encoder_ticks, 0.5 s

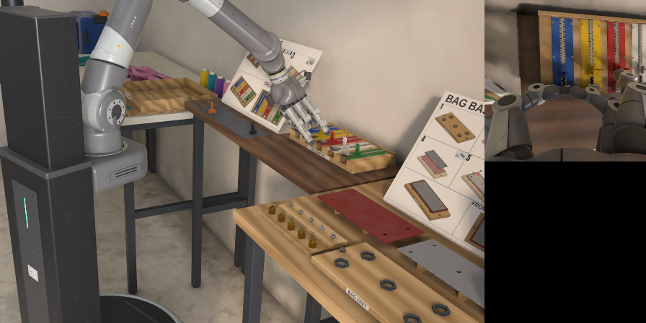R joints -13 25 -43 109 13 31 67, 622 -266 896, 36 -29 -89, -43 -89 12, 16, tips 0 -22 158, 30 95 176, 0 17 160, -30 101 174. Torso joints 621. Camera -727 -1152 1406, 72 59 -37, 65 -76 5
1896,2336,1561,3287,2202,2399,2806,16,0,-22,158,30,95,176,0,17,160,-30,101,174,621

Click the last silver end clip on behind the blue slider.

1912,2350,1579,3291,2222,2378,2799,2,0,-16,155,30,95,176,0,7,155,-30,107,170,620
